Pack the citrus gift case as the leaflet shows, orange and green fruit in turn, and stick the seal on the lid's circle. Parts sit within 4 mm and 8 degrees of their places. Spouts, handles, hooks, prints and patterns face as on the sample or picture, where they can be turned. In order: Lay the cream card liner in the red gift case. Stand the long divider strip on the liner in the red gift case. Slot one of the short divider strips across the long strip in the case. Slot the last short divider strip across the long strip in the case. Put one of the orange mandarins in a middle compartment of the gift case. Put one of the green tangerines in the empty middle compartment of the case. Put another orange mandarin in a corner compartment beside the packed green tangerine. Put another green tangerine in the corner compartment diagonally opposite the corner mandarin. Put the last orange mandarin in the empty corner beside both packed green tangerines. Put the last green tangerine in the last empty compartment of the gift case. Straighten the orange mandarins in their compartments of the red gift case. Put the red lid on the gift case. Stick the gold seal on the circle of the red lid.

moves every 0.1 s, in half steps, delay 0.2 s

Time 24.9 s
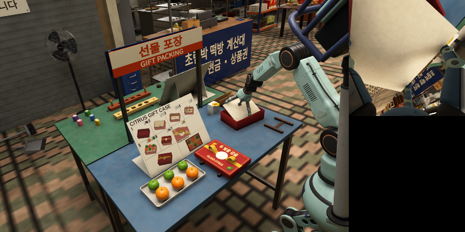C531 R579694594478585547455448572142t500391628i565544647m435544647e614586500

R495516497498500503500
R498514499496500507500
R502514501496500507500
hold
R498502499499500502500
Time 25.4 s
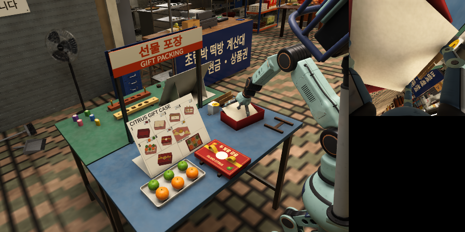C531 R578699593474585545457448574142t500391628i565544647m435544647e614589503

R498500499
hold
Ri493492503m506493503
Rt500507504i503498500m497498500
Rt500503501i519507491m481507491
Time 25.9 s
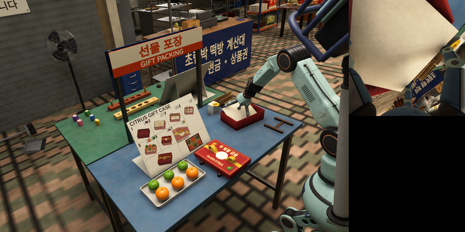C531 R578699593474585545457448574142t500391628i565544647m435544647e614589503

Rt500500499i528511483m473511483
Rt500498498i527510482m474510482
Ri517505487m483505487
Ri507501495m493501495
Ri501499499
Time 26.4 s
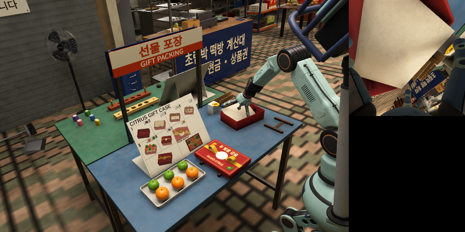C531 R578699593474585545457448574142t500391627i594556629m406556629e614589503

hold
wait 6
R499496502493500496500
R499492506484500491500
R498490511474500485500
R498488511465500480500
